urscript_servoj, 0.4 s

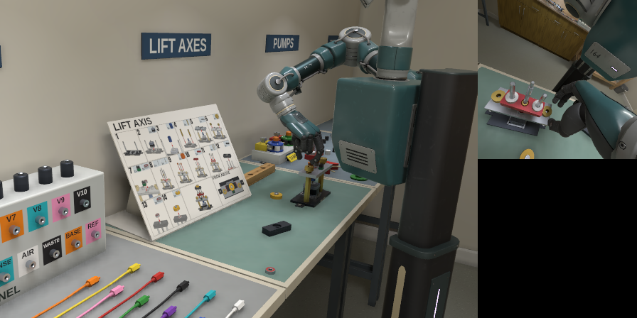R joints 114 14 -113 111 -40 88 69, 307 -8 147, 4 -16 -99, -96 -27 1, 32, tips 15 23 124, 24 71 125, 6 70 125, -10 40 66, -21 39 59. Torso joints 689. Base. Camera -642 932 504, 78 -57 -27, -58 -81 5
servoj([1.9868, 0.2389, -1.9751, 1.9355, -0.6978, 1.5409, 1.2075])
rq_move(170)
set_thumb([0.015, 0.023, 0.124])
set_index([0.024, 0.071, 0.125])
set_middle([0.006, 0.070, 0.125])
set_ring([-0.010, 0.040, 0.066])
set_little([-0.021, 0.039, 0.059])
set_torso([0.689])
set_base([0.000, 0.000, 0.0000])

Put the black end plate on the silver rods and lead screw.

servoj([1.9814, 0.0943, -1.8763, 1.9069, -0.8325, 1.7270, 0.8864])
rq_move(144)
set_thumb([0.015, 0.019, 0.124])
set_index([0.024, 0.076, 0.125])
set_middle([0.006, 0.075, 0.125])
set_little([-0.021, 0.039, 0.058])
set_base([0.000, 0.000, 0.0002])
